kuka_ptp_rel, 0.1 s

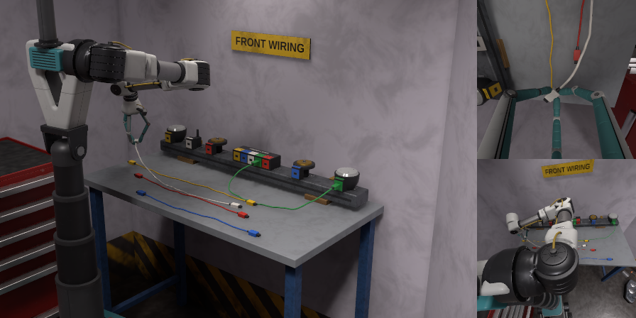R joints 77 14 -103 109 59 -74 -38, 503 134 137, 22 14 -97, -75 66 -7, 15, tips 0 -18 199, 10 7 197, -11 7 198. Torso joints 527. Base. Camera -1344 -1517 885, 81 50 -32, 52 -85 0

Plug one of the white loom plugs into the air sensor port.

PTP_REL {A1 0.36, A2 -3.02, A3 1.10, A4 -4.48, A5 1.36, A6 -1.09, A7 1.49}
GRIP(0.8)
